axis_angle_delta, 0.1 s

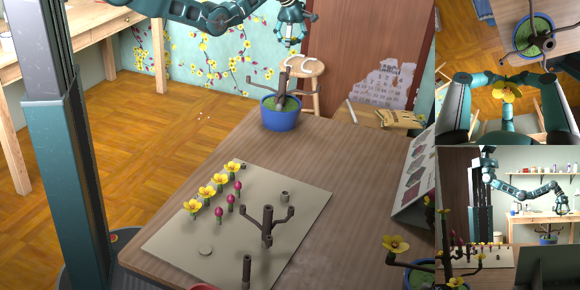R 619 315 255, 0 0 -100, -98 -21 1, 7, tips 0 -13 135, 9 5 136, -10 6 135. Base. Camera 248 -1156 824, 7 83 -55, 100 -8 0

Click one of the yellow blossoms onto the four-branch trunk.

position: 0.7 1.2 -1.2; rotation: 0.17 -0.21 0.96 2.6; gripper: 0.0; thumb: 0.0 0.9 -0.6; index: -1.2 -0.7 -1.0; middle: 1.3 -0.7 -1.0
base: 0.0 0.0 0.0
